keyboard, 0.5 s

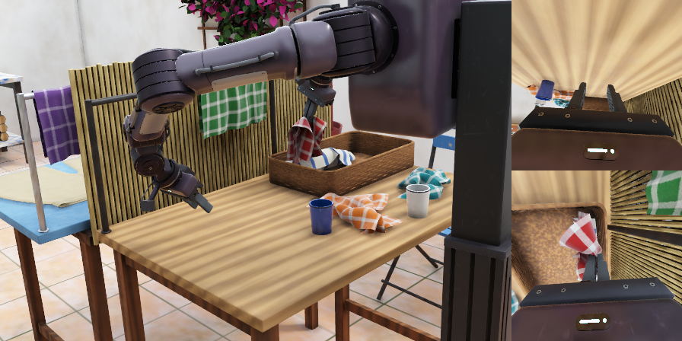R 139 382 1759, -28 91 30, -62 -41 67, 2. L -160 492 1331, 45 74 49, -74 1 68, 39. Camera 583, -2 29 96, 100 5 0

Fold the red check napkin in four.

R> d1 f23 w4 x2
